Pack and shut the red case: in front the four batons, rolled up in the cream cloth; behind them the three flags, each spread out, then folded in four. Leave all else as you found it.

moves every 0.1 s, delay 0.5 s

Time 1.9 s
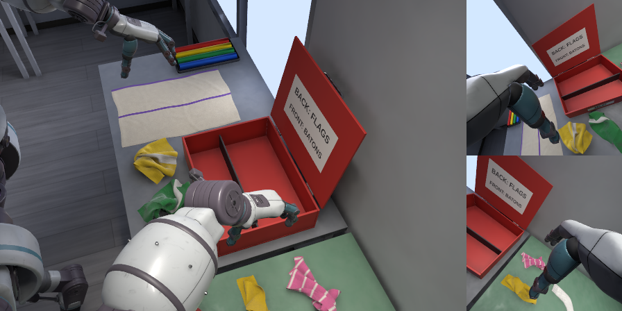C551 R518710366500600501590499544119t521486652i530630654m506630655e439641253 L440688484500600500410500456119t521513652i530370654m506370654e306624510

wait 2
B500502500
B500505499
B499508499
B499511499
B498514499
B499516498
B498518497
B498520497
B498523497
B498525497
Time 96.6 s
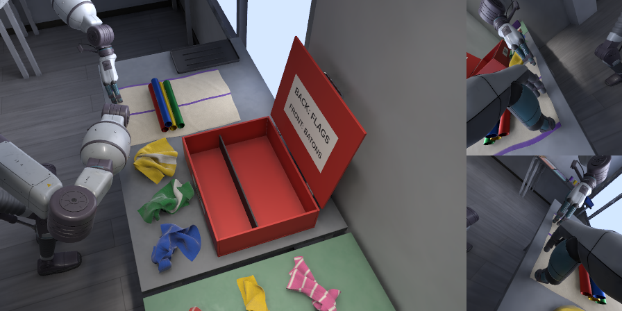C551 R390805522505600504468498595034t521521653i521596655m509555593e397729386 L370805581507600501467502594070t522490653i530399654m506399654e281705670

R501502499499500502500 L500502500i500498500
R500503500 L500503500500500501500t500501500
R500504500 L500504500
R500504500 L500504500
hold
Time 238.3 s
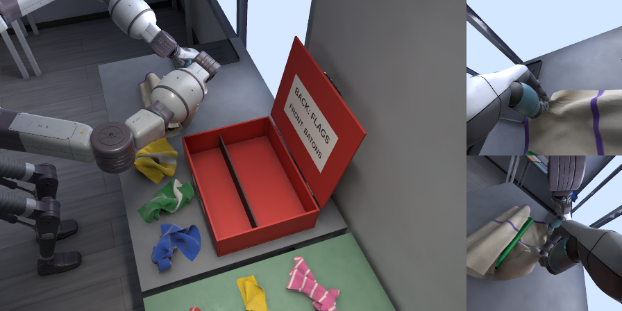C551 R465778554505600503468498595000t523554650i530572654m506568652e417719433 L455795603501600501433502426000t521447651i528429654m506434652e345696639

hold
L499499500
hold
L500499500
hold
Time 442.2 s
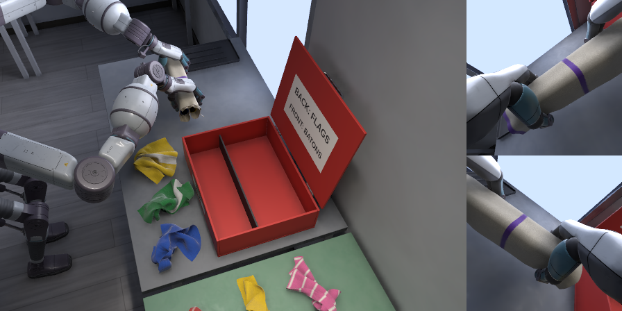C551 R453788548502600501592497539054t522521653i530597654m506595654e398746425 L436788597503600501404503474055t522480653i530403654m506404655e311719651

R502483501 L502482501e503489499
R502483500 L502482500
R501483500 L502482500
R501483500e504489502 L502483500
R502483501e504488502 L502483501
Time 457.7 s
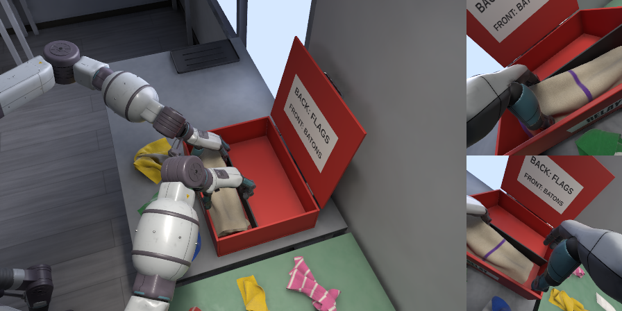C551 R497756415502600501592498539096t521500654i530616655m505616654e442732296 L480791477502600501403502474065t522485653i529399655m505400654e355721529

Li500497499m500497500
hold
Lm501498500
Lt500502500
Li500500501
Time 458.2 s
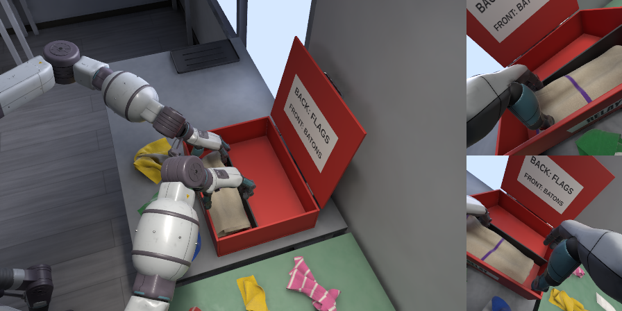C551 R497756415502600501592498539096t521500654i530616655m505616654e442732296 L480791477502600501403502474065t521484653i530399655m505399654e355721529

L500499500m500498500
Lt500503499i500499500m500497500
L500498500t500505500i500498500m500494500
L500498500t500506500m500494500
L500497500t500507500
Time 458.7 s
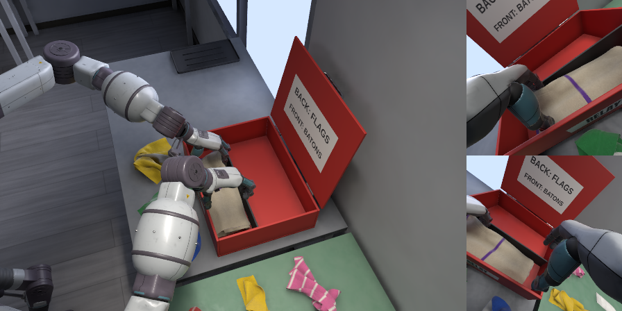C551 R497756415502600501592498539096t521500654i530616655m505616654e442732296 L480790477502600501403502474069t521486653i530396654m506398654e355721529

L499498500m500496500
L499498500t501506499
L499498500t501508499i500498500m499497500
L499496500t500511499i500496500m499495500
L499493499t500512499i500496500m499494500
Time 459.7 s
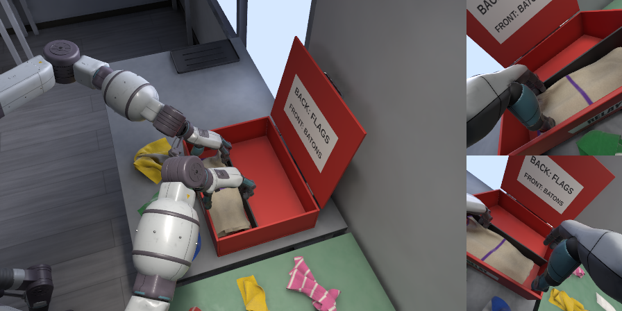C551 R497756415502600501592498539096t521500654i530616655m505616654e442732296 L481789477502600501403502474079t522490653i530391655m505390654e355720529

L499484500m500503500
L497482501m500502500
L495479503t500507499
L494477504
L495478505t500497500
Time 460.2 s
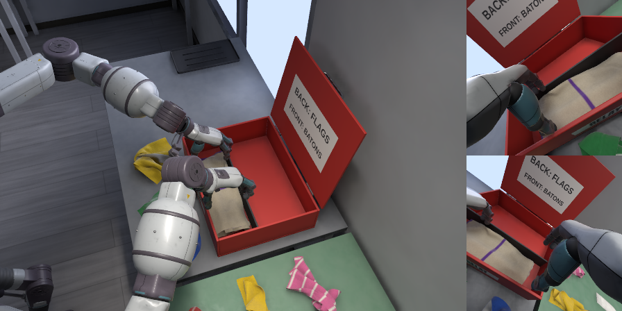C551 R497756415502600501592498539096t521500654i530616655m505616654e442732296 L481783477502600501403502474092t521499653i530388655m506384655e355717529

L495479506t500492501e496487503
L496479505t500492501
L496478505t500495501
L495479505
L495478506
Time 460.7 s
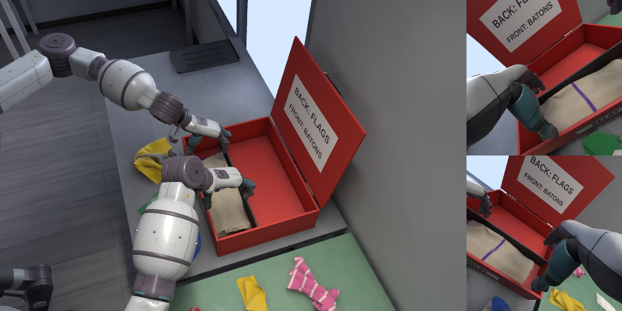C551 R497756415502600501592498539096t521500654i530616655m505616654e442732296 L479773478502600501403503474099t521507652i530388655m506387655e353713531

L495480505
L497487503
hold
hold
hold
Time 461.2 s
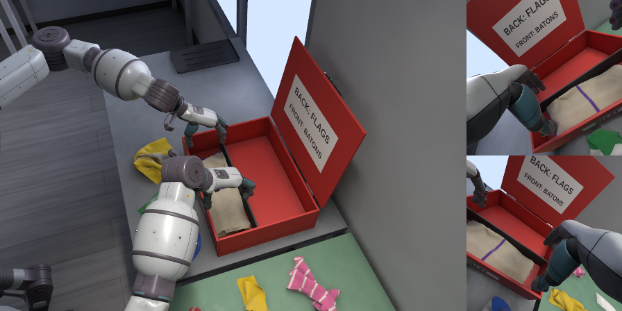C551 R497756415502600501592498539096t521500654i530616655m505616654e442732296 L477763481502600501403502474090t522498653i530388655m506387654e350708533

hold
hold
B500502500
B499505500
B498510500
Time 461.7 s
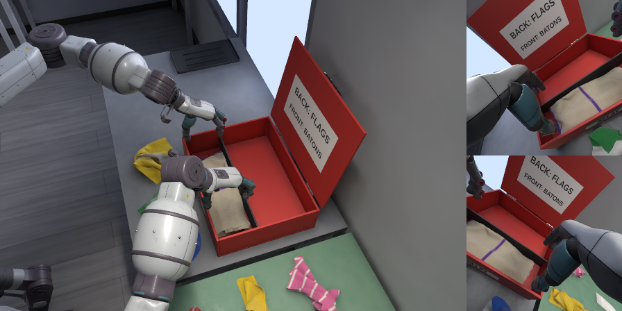C551 R497756415502600501592498539096t521500654i530616655m505616654e442732296 L476759482502600501403502474090t522498653i530388655m506387654e349707533

B497514500
B497519500
B497522500
B496526501
B495529501
B494532500
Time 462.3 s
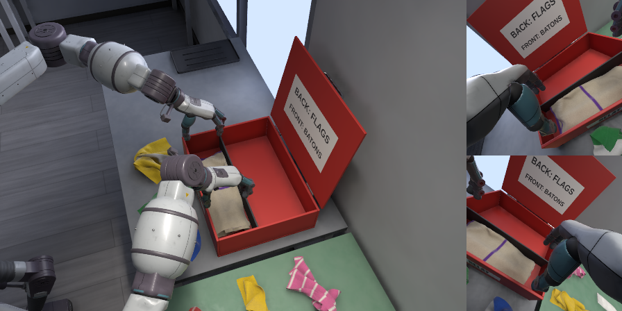C551 R495756418502600501592498539096t521500654i530616655m505616654e440732299 L474759485502600501403502474090t522498653i530388655m506387654e347707536

B494534500
B494537500
B494539501
B493540500
B493541501
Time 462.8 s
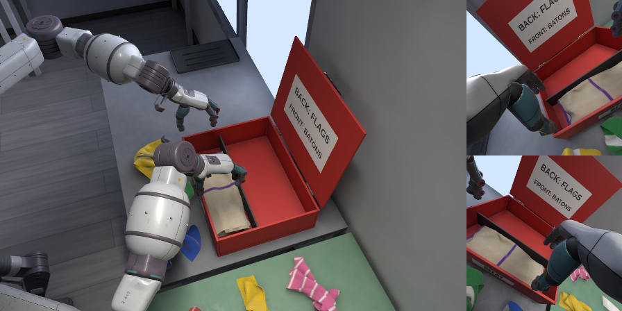C551 R489756430502600501592498539096t521500654i530616655m505616654e434732311 L468759497502600501403502474090t522498653i530388655m506387654e341707548

B493541500
B493542501
B493541500
B493541501
B493539500
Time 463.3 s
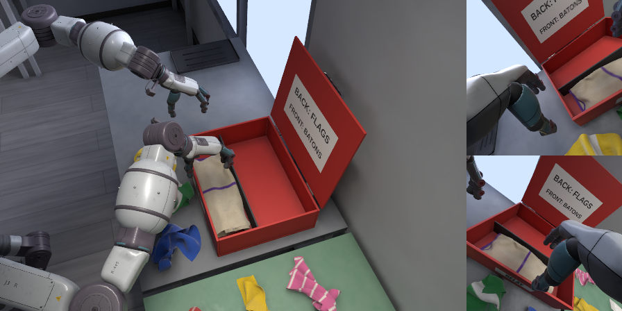C551 R480756448502600501592498539096t521500654i530616655m505616654e425732329 L458759514502600501403502474090t522498653i530388655m506387654e331707565

B494538500
B494536500
B494534501
B495531501
B496527500
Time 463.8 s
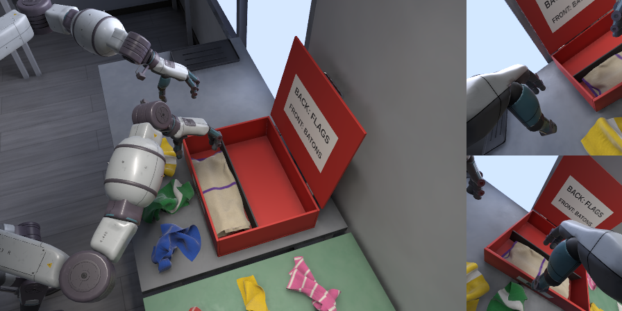C551 R469756467502600501592498540096t521500654i530616655m505616654e415732347 L448759533502600501404502474090t522498653i530388655m506387654e321707584

B496524500
B496520500
B497517500
B498512500
B499508500
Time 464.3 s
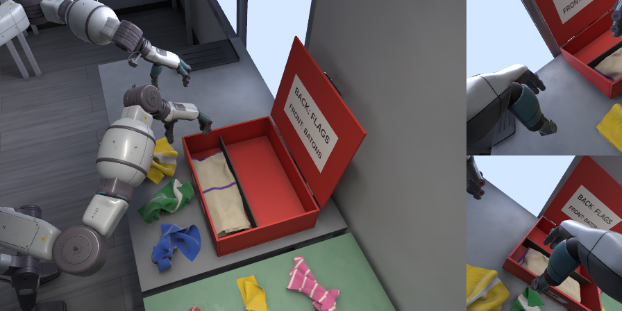C551 R461756482502600501592498540096t521500654i530616655m505616654e407732362 L440758548502600500404502474090t522498653i530388655m506387654e313707598

hold
hold
hold
hold
hold
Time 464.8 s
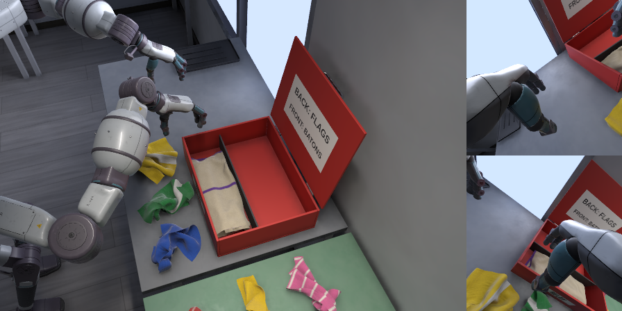C551 R457756489502600501592498540096t521500654i530616655m505616654e403732369 L436759555502600500404502474090t522498653i530388655m506387654e309707605

hold
Li500499500
Lt500503500i500495500m500498500
Lt500508500i500490500m500493500
Lt500513499i499490500m500487500
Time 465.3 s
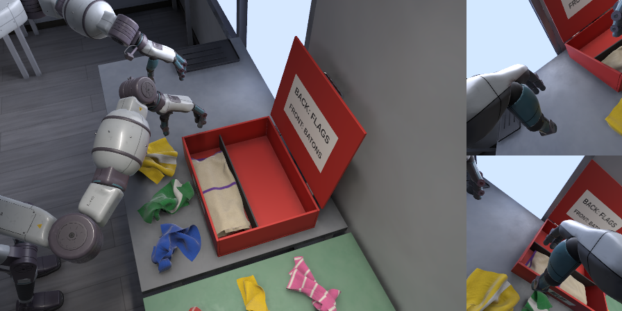C551 R458756488502600501592498540096t521500654i530616655m505616654e403732369 L436759555502600501404502474090t522498653i530388655m506387654e309707605

Lt500512499i500490499m500486500
Lt500508499i500494499
Li500496499
hold
hold
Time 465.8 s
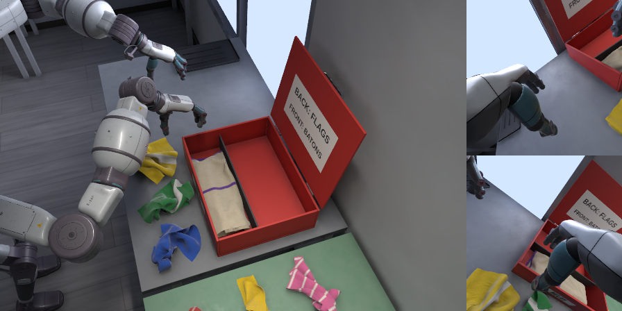C551 R458756488502600501592498540096t521500654i530616655m505616654e403732369 L436759555502600501404502474107t522506653i530377655m506379655e309707605

hold
Rt500498500i500503500m500502500
Rt500493500i500508500m500506501
Rt500489499i500511499m500510500
Rt500490498i500506500m501511500
Ri500505499
Rm500504500
hold
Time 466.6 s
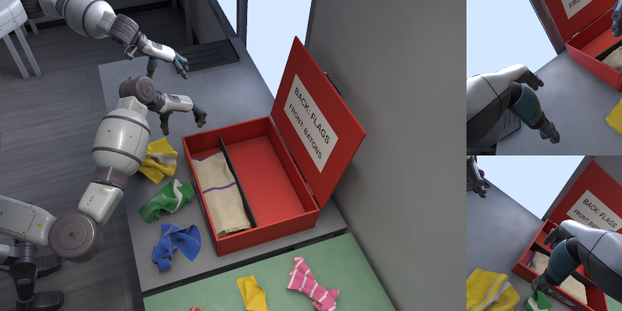C551 R458756488502600501592498540100t521498654i530618655m505618654e403732369 L436759555502600501404502474119t522514652i530370654m506370655e309707605

hold
hold
R494501495500503500500t500507502i500498501m500498500 L498504498t500494502i500502501m500502500
R488503491500506500500t500511502i500495501m500495500 L497508496t500490501i500505501m500505500
R485505488500507500500t500513501i500492501m500491500 L496511495500499500500t500488501i500508501m500508500
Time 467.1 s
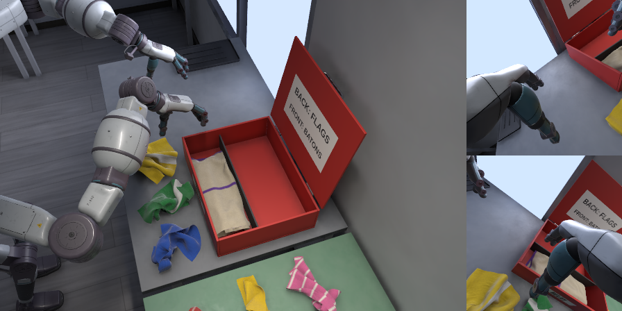C551 R458756488502600501592498540119t521487652i530630654m506630655e403732369 L436759555502600501404502474119t522514652i530370654m506370655e309707605

R485505488500507501500t500512500i500491500m500490500 L496510495t499488500i500508500m500510500
R485506488500507501500t500510500i500490500m500489500 L495511496500499501500t499490500i500504498m500511500
R485507489500507501500t500509500i500490500m500490500 L495511496500499501500t500490500i500503498m500511500
R486508489499507500500t500510500i500490500m500489500 L496511496t500489500i500504499m500511500
R487508489499507500500t500511500i500490500m500489500 L496510495500499500500t500489500i500507500m500511500
R488509489500507501500t500510500i500489500m500489500e497502493 L496510495t500490500i500509500m500511500
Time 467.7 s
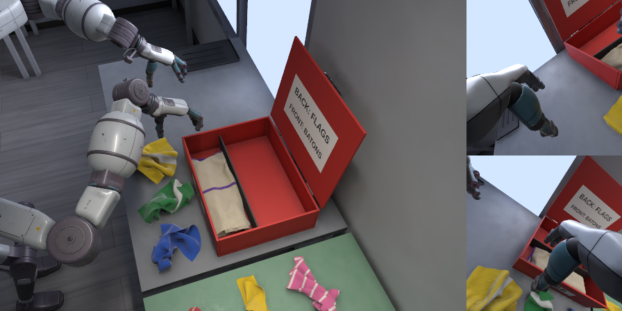C551 R452758484502600501595498532100t521501653i530621655m506621655e402734366 L435762553502600501404502473100t522500653i530381657m506379655e309709605

R487511490500507501500t500509500i500489500m500489500 L496510495500499500500t500491500i500510500m500511500
R488512489499507501500t500508500i500489500m500489500 L496511496t500492500i500511500m500511500
R488513490499507501500t500508500i500489500m500489500 L496511495t500492500i500511500m500511500
R490513490500507500500t500508500i500489500m500494500 L496511495499499501500t500493500i500511500m500505500
R490514491500507500500t500502500i500495500m500495500 L496510495t500498500i500510500m500505500e500501500
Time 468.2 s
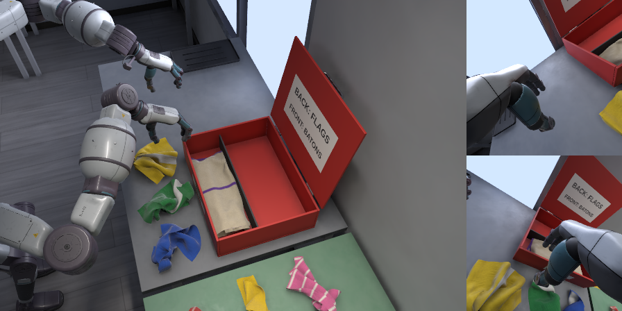C551 R446762479502600501598498520067t521517654i530604655m506604655e400736362 L432767551501600501404502471070t521484653i530391655m506396655e309711605

R491516491500507501500t500503500i500497500m500496500 L496510496500499500500t500498500i500505500
R492516493500507501500t501502499i500497499m500498499 L496510496m500502500
R493517494499507500500t501511498i500492499m500496499 L496510496500499500500t501491498i500505499m500503499
R494518494499507500500t500500499i500499500m500499500e498506500 L496511495t500499500i500502500m500500499
R495518495500507501500t500505500i500498500m500498500 L496511495500499501500m500499500
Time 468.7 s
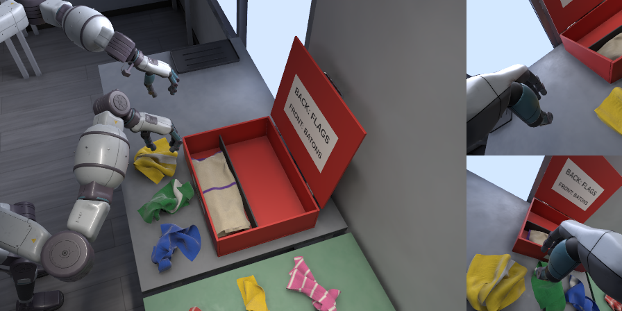C551 R440768473501600501600499507041t521528654i530587655m506590655e398740359 L430773549501600500405501470044t521473654i530408655m506410655e308713605

R496518495500507501500t499496501i500504500m500500501 L495511495
R496519497500507500500i500503500 L496510495500499500500t500502500
R497520498499507500500m500501500 L496510496500499500500
R498520499499507500500 L496510496
R500518499500507500500 L496510496500499500500
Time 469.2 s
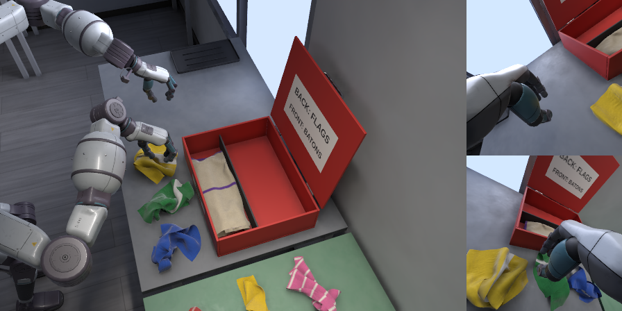C551 R436777470501600500600499495032t522532652i530583654m506586654e396744358 L428778546501600500405501469037t521470653i529412655m506412654e308716605

R499512499 L497507497
hold
R500500500 L500499500
hold
hold
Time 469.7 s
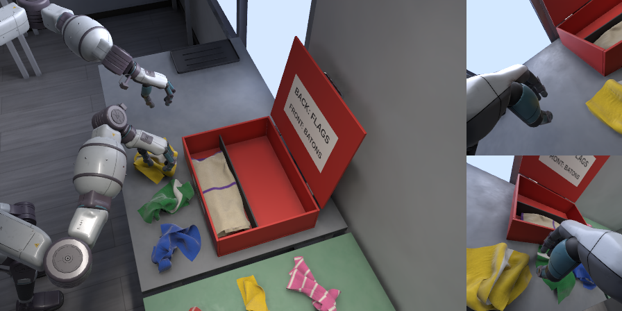C551 R435786469500600500599500483036t521530653i530586654m506586654e395750360 L426783544500600500406500467040t521472653i529412655m506411654e308718605

hold
R496499498501496497500t500502500m500499500e498496490
R492498496503491494500t500505500i500496500m500495500
R490498495504488492500t500505500
R490498495504488491500t500505500i500496500m500495500
R491500495504489491500i500496500m500497500
